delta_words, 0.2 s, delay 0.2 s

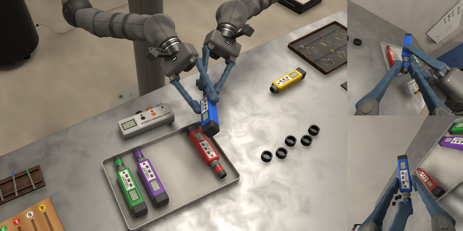R 83 624 540, 48 30 -82, -69 71 -14, 34. L 98 635 603, -30 30 -91, -85 -51 12, 20. Camera 1566, 0 78 62, 100 0 0

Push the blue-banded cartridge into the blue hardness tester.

R right 2 down 1 away 5 tipaway 0 close 33 L right 1 up 3 near 12 tipnear 1 tipleft 1 close 20
